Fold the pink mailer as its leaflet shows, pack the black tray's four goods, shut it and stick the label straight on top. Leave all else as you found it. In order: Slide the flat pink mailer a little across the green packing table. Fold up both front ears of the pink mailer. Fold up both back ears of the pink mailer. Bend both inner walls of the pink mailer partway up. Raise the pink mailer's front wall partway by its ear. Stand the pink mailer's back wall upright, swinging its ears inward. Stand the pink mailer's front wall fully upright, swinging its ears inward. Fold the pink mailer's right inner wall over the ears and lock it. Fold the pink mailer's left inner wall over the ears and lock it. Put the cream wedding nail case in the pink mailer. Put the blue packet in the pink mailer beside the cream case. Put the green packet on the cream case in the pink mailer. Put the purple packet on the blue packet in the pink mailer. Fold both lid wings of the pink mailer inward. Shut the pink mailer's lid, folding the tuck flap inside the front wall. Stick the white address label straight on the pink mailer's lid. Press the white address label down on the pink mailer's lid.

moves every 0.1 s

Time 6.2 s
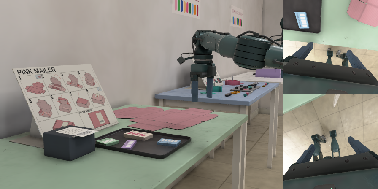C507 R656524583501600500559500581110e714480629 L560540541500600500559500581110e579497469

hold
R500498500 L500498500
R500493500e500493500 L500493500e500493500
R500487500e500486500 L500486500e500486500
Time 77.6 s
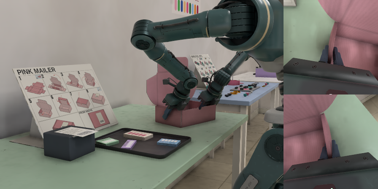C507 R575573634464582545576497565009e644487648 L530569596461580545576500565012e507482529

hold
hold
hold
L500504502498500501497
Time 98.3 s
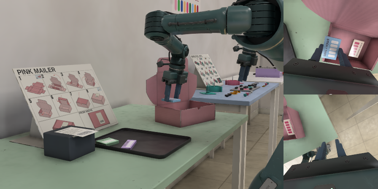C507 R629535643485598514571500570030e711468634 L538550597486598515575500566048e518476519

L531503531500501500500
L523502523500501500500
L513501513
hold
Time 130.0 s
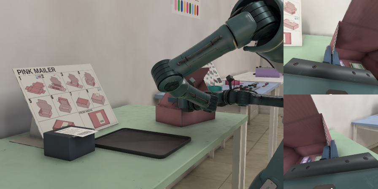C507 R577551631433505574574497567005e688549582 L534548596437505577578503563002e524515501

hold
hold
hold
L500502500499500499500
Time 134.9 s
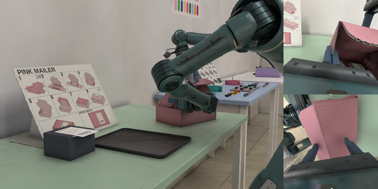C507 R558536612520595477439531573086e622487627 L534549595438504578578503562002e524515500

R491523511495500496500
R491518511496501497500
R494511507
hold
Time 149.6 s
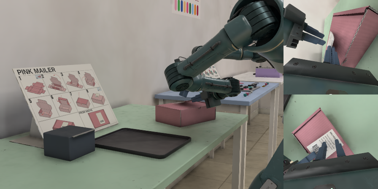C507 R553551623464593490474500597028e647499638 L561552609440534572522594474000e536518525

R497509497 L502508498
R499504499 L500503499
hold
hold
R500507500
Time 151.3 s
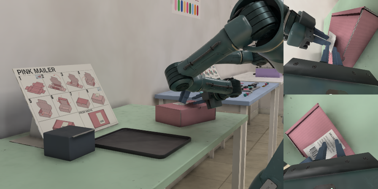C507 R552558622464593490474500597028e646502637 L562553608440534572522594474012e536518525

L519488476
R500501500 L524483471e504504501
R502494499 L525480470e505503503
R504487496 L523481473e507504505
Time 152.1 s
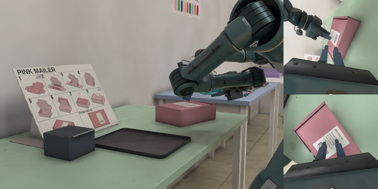C507 R556554617464593490474500597028e649502638 L578540588439534572522594474022e540523525

R507511492 L500500500500500500540
R503510497 L500500501500500500540
R502500498e500496501 L500500500500500500540
R503489496 L500500500500500500540
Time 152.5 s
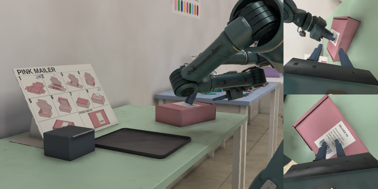C507 R559557615464593490474500597028e651503638 L578540588440534572522594474058e540523525

R507490492 L500500500500500500540
R510501489 L500501500500500500540
R508510491 L500500500500500500534
R503512496 L500500500
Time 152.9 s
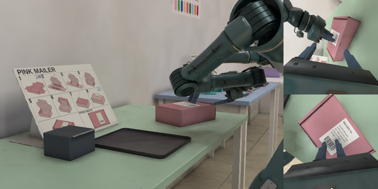C507 R562557611464593490474500597028e653502639 L578540588440534572522594474094e541523525

R500509499
hold
hold
hold
R500491500
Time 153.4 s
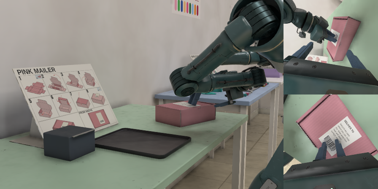C507 R562558611464593491474500597028e653503638 L578540588440534572522594474110e541523525

R502479501500500500540
R511467506500500500540
R523463510500500500540 L500500500
R534463516500500500540
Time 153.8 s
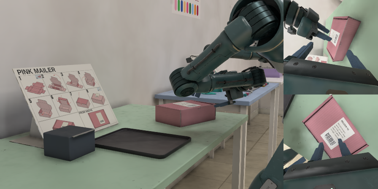C507 R566547613464593491474500597052e658498641 L578540588440534572522594474110e540523525

R539468518500500499540
R539472517500500499540
R535475516500500500540
R529480513
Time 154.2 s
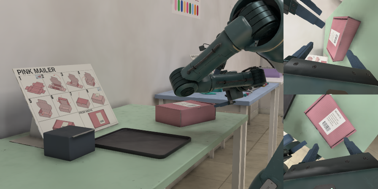C507 R582534620464593491475500597088e674492644 L578540588440534572522594474110e540523525

R522485510
R513491505
Re505493501
hold
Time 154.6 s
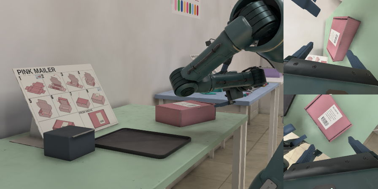C507 R588530622463593490474500597110e680488644 L578540588440534572522594474110e540523525

hold
R489509496500500500460
R478518490500500500460
R466527484501500500460
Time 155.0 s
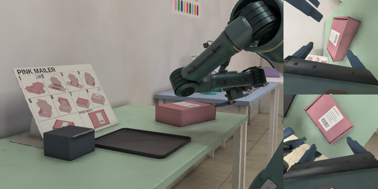C507 R584533620464593490474500597096e676490644 L578540588440534572522594474110e540523525

R460531481501500501460
R458534480501500502460
R461535481501500502460
R471535486501500501460
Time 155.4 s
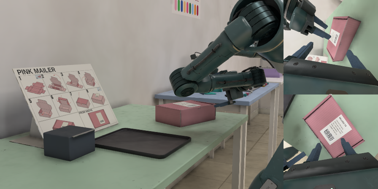C507 R569545614463592492474498597064e659498641 L578540588440534572522594474110e540523525

R484534492501500501460
R494528498501500501464
R498521499
R499510500
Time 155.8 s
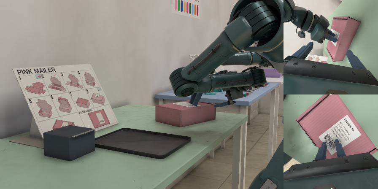C507 R563558611461592493474497596024e655504638 L578540588440534572522594474110e540523525

hold
R500506503
hold
R500504502
R501495502
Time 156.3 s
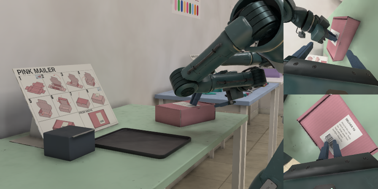C507 R563558610461592493474497596015e655504638 L578540588440534572522594474110e540523525

R502483503500501499540
R509467506500500500540
R520459509500500500540
R531461514499500499540e529476512
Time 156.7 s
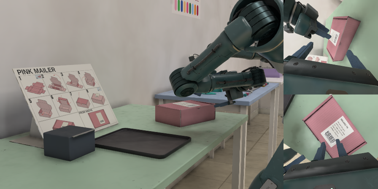C507 R568545613462592493474497597039e659499641 L578540588440534572522594474110e540523525

R538466518498500498540
R538471519499500499540
R535475516499499499540
R529479513499499499540
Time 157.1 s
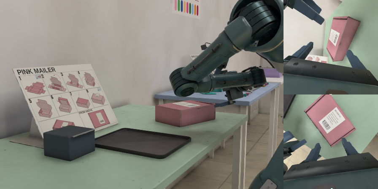C507 R584533620463593491474499597075e674491644 L578540588440534572522594474110e540523525

R522484510499500499540
R512491506
hold
hold
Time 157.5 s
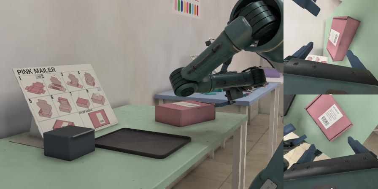C507 R588530622464593490474500597110e680488644 L578540588440534572522594474110e540523525

hold
hold
hold
hold
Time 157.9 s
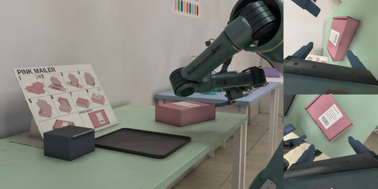C507 R588530622464593490474500597110e680488644 L578540588440534572522594474110e540523525

hold
hold
hold
hold
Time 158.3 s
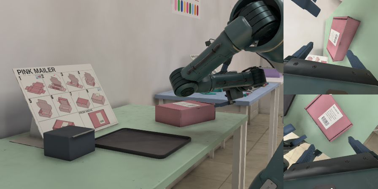C507 R588530622464593490474500597110e680488644 L578540588440534572522594474110e540523525

done
